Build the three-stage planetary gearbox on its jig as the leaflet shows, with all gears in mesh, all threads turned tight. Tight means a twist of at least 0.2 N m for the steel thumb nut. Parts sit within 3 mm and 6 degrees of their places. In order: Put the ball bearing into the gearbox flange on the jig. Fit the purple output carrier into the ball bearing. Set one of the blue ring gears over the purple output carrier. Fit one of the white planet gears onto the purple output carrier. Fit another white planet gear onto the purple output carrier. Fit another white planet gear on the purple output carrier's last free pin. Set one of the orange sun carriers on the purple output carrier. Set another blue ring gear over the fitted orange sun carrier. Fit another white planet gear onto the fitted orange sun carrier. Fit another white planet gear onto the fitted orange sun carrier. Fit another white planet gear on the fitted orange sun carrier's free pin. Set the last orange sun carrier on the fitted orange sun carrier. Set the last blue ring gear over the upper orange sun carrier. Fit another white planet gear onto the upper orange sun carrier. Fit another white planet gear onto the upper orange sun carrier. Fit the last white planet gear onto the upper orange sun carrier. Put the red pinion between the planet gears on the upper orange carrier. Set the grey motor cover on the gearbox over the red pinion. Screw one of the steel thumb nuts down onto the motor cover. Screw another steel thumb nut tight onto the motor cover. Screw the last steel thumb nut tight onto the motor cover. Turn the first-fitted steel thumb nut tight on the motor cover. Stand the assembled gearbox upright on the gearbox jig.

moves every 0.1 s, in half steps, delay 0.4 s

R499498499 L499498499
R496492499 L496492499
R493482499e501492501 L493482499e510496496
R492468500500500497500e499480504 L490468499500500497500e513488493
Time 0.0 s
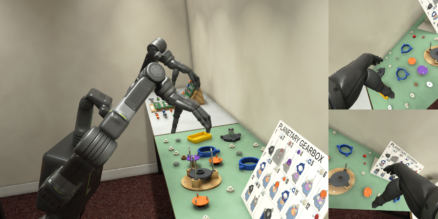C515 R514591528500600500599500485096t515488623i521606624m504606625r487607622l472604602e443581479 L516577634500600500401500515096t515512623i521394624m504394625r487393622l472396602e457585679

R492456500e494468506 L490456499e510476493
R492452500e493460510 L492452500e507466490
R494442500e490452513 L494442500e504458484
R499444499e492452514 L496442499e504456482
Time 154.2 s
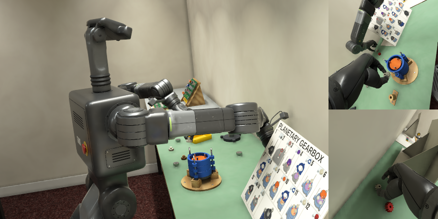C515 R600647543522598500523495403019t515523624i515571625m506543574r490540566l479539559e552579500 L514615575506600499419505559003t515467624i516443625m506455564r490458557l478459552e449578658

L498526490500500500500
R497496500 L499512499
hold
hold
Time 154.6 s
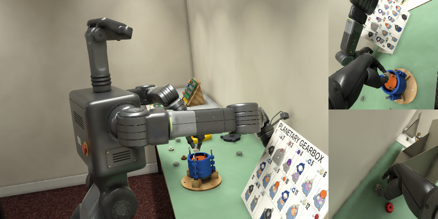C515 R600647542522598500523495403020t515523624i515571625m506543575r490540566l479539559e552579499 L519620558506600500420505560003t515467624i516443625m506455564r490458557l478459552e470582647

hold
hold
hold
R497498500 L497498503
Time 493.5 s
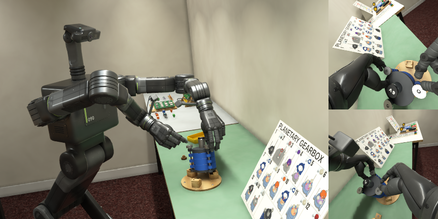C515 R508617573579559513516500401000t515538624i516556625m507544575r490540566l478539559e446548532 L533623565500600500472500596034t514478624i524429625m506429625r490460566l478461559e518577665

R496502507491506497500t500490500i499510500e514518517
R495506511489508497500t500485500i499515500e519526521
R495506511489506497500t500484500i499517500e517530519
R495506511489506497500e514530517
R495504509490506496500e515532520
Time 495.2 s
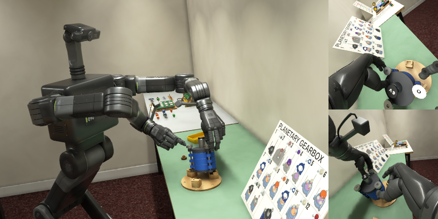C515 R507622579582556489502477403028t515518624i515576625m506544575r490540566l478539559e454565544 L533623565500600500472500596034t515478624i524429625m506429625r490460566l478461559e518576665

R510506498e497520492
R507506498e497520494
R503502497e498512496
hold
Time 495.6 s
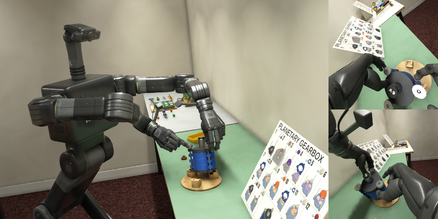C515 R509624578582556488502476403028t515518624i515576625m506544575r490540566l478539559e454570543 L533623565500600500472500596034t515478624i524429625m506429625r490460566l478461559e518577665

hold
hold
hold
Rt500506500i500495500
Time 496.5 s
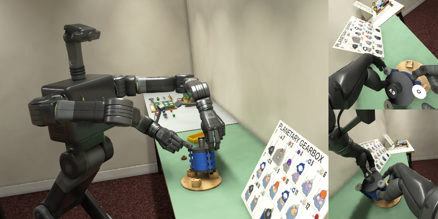C515 R511625578582556488502476403027t515518624i515576625m506544575r490540566l478539559e453573542 L533623565500600500472500596034t515478624i524429625m506429625r490460566l478461559e518577665

Rt500503500i500496500
Rr500500501
Ri500497499
Rt501512497i501488497m500500497r500501498l501500498
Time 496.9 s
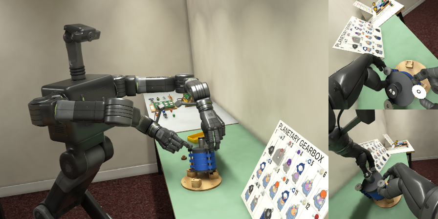C515 R511625578582556488502476403013t515528624i516566625m507544575r490540566l478539559e453573542 L533623565500600500472500596033t515478624i524429625m506429625r490460566l478461559e518577665

Rt500502500i499499500m500500499r500501500l501500500
Rt501509498i501493498m500500499r500500499l501500499
Rt502514496i502487496m500500497r500500497l500500498
Rt500499500i499501500m500500501r500500501l500500501
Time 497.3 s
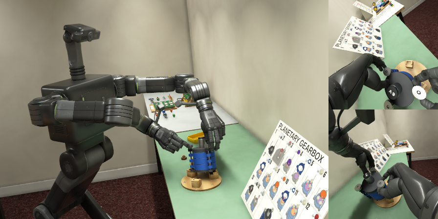C515 R511625578582556488502477403012t515528625i516564626m506544575r490540566l478539559e453573542 L533623565500600500472500596034t514478624i524429625m506429625r490460566l478461559e518577665

Rt501503499i500497499m500499500r499500500l501500500
Rt501507498i501494498m500499497r500501498l501500498
Rt500496502i499506502m500500501r500500501l501500501
hold
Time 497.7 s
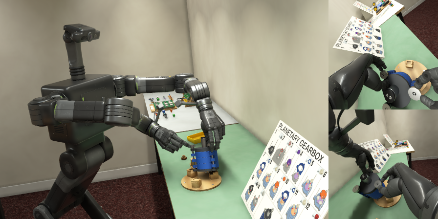C515 R511625579582556489502477403000t515535623i517557624m506544573r490540565l479540558e453573542 L533623565500600500472500596034t513478624i524429625m506429625r490460566l478461559e518577665

hold
Rl500500501
hold
hold
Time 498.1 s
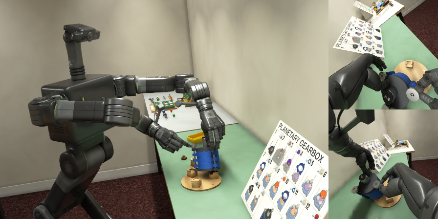C515 R511625579582556489503477403000t515538622i517552623m507544571r490541563l479539557e453573542 L533622565500600500472500596034t514478624i524429625m506429625r490460566l478461559e518577665

hold
Lt503496500
hold
hold
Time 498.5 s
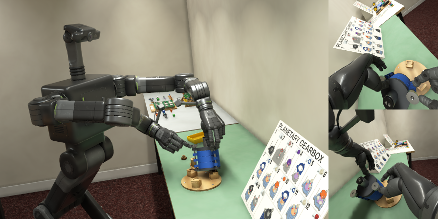C515 R511625578582556488502476403006t515532624i516562626m507544575r490540566l478539560e453573542 L533622565500600500472500596036t513480624i524429625m506429625r490460566l478461559e518576665

hold
R490494499500498500500e496504490 L496486502t500501500i500499500m500499500
R486492495500496500500e493506482 L496480502t500507500i500493500m500493500
R489494492 Lt500512500i500488500m500488500
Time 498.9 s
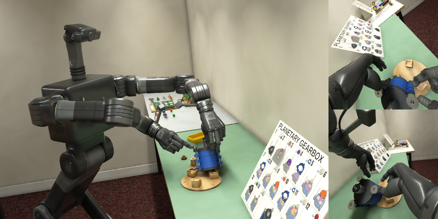C515 R512625578582556488502477403007t515531625i516562626m507544575r490540566l479539560e453573542 L534624564500600500472500596033t515478624i524429625m506429625r490460566l478461560e518577665

L497494500t500517500i500484500m500484500
Lt500518500i500483500m500482500
Lt500519500i500485500m500482500
Lt500518498i500487500m500482500
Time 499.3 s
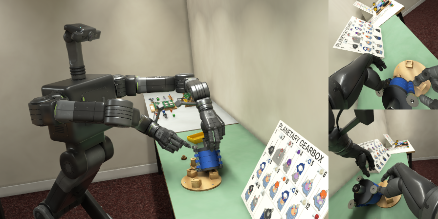C515 R510624578582556489504477403007t515531625i516562626m507544575r490540566l479539560e453574540 L533622565500600500472500596037t515479624i524427625m506427625r490460566l478461559e518576666

Li500491500
Li500493499
Li500495499m500498500
R496498499t500499500i499502500 L497496500
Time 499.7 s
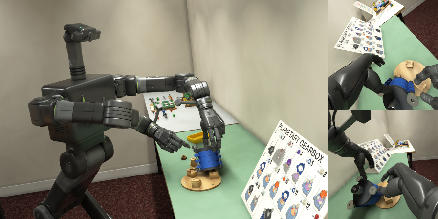C515 R510624577582556490504477403007t515531625i516562626m507544575r490540566l479539560e452574539 L533621565500600500472500596079t515500625i524407626m507406625r490460566l478461560e518576666

R491494497500498500500t500498500i499503500 L497486500
R486492492500496500500e491508480 L496474502
R479488488500494500500e485516469 L496468507496500499500
R473486485501494499500e482516464 L495468514491502497500
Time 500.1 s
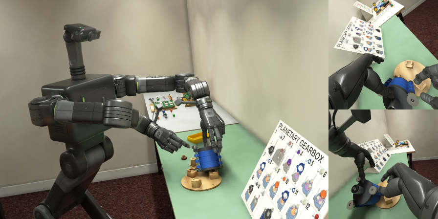C515 R510624577582556490504476403007t515531625i516562626m507544575r490540566l479539560e452574539 L533621565500600500472500596096t515512623i524397625m507394625r490460566l478461560e518576666

R467482485501492499500e485490466 L495470523486502497500
R466480484500490500500e488464475 L494472530483504498500
R467480485500490500500e491452483 L492478537482504496500
R470482485500492500500e493448487 L491482541482504496500
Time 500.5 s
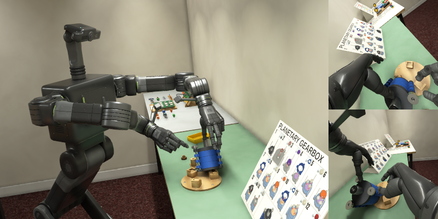C515 R508623576582556491506476403010t515530625i515564626m507544575r490540566l479539560e451575536 L533618565500600500472500596096t515512623i524394624m507394626r490460566l478461559e518574667

R474486486500494500500e494456494 L491490547480502498500
R479488488500496500500e494466494 L491494550480502498500
R487492493e496482493 L491502550479504496500
R493496496e499494499 L491510547479504496500
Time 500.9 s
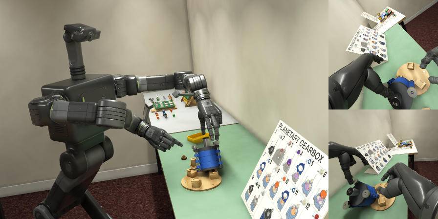C515 R502620573583556497512477404010t515529625i515565626m507544575r490540566l479539560e448570530 L533612571502599488474512596096t515512623i524394624m507394626r490460566l478461559e517575677

L492514543480504498500
L492520537482504496500
L494524530482504496500
L496528521482502496500
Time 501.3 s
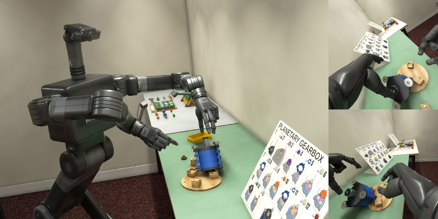C515 R498618571583556500516477404010t515529625i515565626m507544575r490540566l479539560e447563529 L531611580504596474477527594096t515512623i524394624m507394626r490460566l478461559e513578692

L496530513483502498500
L496532504486504497500
L497532497490502499500
L498528493493502499500
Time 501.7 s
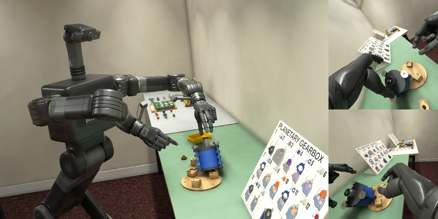C515 R498617571583556500516477404010t515529625i515565626m507544575r490540566l479539560e447563529 L531615588506592460480540590096t515512623i524394624m507394626r490460566l478461560e507581704

L498518493
L498506496
hold
hold
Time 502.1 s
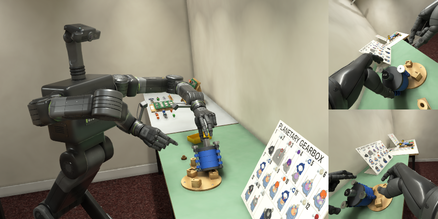C515 R498617571583556500515477404010t515529625i515565626m507544575r490540566l479539560e447563529 L530621589506587452482549586096t515512623i524394624m507394626r490460566l478461560e504584707

hold
hold
L496496496
L494496494
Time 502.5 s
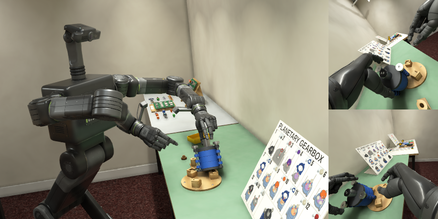C515 R498617571583556500515477404010t515529625i515565626m507544575r490540566l479539560e447563529 L531624588506586450483551585096t515512623i524394624m507394626r490460566l478461560e505586707

hold
hold
hold
hold
hold
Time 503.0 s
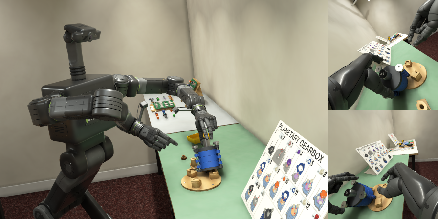C515 R498618571583556500515477404010t515529625i515565626m507544575r490540566l479539560e447563529 L530624587506586450483551585096t515512623i524394624m507394626r490460566l478461560e505586706

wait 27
L497504497
L497510494500498500500
L497514492
L498514490
L500514492
L500514492
L498512493
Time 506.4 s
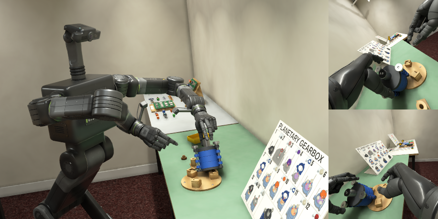C515 R498617571583556500515477404010t515529625i515565626m507544575r490540566l479539560e447563529 L530625587506586450483551584096t515512623i524394624m507394626r490460566l478461560e505586706

L497510492
L498510493
L497508494
L498506496
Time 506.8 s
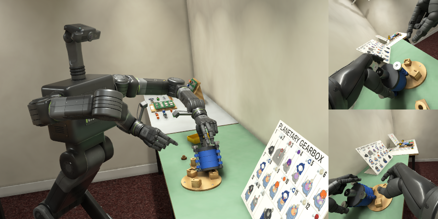C515 R498618571583556500515477404010t515529625i515565626m507544575r490540566l479539560e447563529 L531628586507586450482551584096t515512623i524394624m507394626r490460566l478461560e506588704

L498504496
hold
L496498499
hold
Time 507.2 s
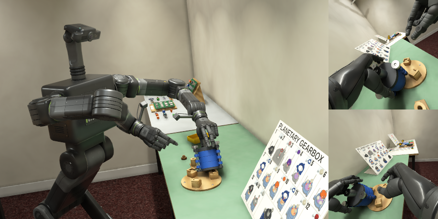C515 R498617571583556500515477404010t515529625i515565626m507544575r490540566l479539560e447563529 L531631584507586450482551584096t515512623i524394624m507394626r490460566l478461560e506589703

hold
hold
hold
hold
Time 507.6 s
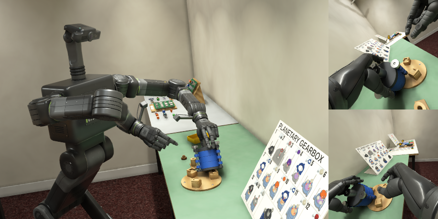C515 R498618571583556500515477404010t515529625i515565626m507544575r490540566l479539560e447563529 L531632584507586450482551584096t515512623i524394624m507394626r490460566l478461560e506590702

hold
L497500497t500492502i500505502m500502500
Lt500489502i500511501m500508500
L497500497i500514501m500511500
Lm500511500
Lt500495500i500503500m500505500
Li500503500m500505500
Lt500494500
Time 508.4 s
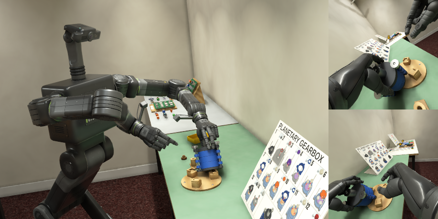C515 R498618571583556500515477404010t515529625i515565626m507544575r490540566l478539560e447563529 L531632583507586450482551584089t515505624i524403626m507399626r490460566l478461559e506590702

Lt500493501m500502500
Lt500479501i499509500m500509499r500500498l501500498
Lt499495501i499502500m500501500r500500501l501500500
Lt499483501i499508501m500507500r500500499l501500499
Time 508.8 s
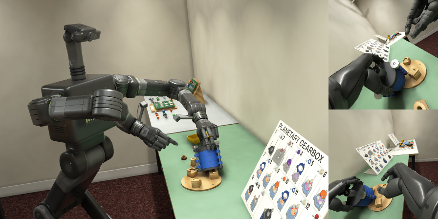C515 R498617571583556500515477404010t515529625i515565626m507544575r490540566l478539560e447563529 L531632583507586450482551584082t515503624i524406625m506406625r490460566l478461560e506590702

Lt500472499i499514500m500513499r500500497l500500497
Lt500469499m500515499r500500497l501500497
Lt500472499r500500497
Lt499476499i499511500m500511499r500500497l501499498
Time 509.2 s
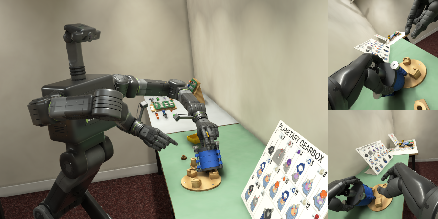C515 R498617571583556500515477404010t515529625i515565626m507544575r490540566l478539560e447563529 L531632584507586450482550585079t516501624i523408625m506406625r490460566l479461559e506590702

Lt498480500i500509501m500509500l500499498
Lt498483500i500508501m500507500r500500497l500500498
Lt497485500i500507500r500500497l500500498
Lt497486500m500506500l500499498
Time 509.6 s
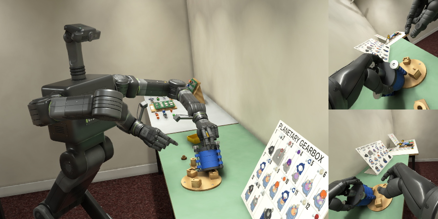C515 R498618571583556500515477404010t515529625i515565626m507544575r490540566l478539560e447563529 L531633583507586450482550585075t517499624i523410625m506408625r490460563l479461556e506590702

Li500507500r500499498l501499498
Lt497487501i500506501l500499498
L496494499t497489501i501505501m501505500
L496492499t497491501m501504500r499498500
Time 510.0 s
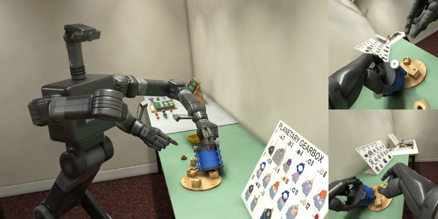C515 R498617571583556500515477404010t515529625i515565626m507544575r490540566l478539560e447563529 L531632583507586450482550585076t519499624i523409625m506408625r491460559l478460553e506590702

L496490499t497489501m501505500l501500501
L496488499t498484500i500509500m500507499
L497486497t498498500i500501500m500502500r500501508l501502507
Lt498492501i500502500m500503500r500502508l501502507
